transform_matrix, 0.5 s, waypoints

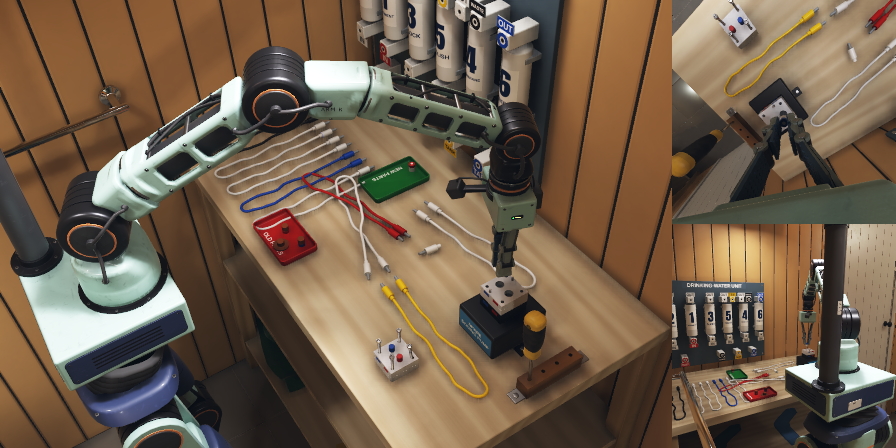R 596 -288 1018, 0 1 -100, 38 93 1, 13. Base. Camera -32 -977 2037, 31 64 -70, 86 -50 -9
matrix: -0.925 0.379 -0.002 0.596 0.379 0.925 0.006 -0.288 0.004 0.005 -1.000 1.018; gripper: 0.013
base: 0.000 0.000 0.000

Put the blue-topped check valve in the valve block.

matrix: -0.925 0.379 0.000 0.596 0.379 0.925 0.003 -0.288 0.001 0.003 -1.000 0.989; gripper: 0.000
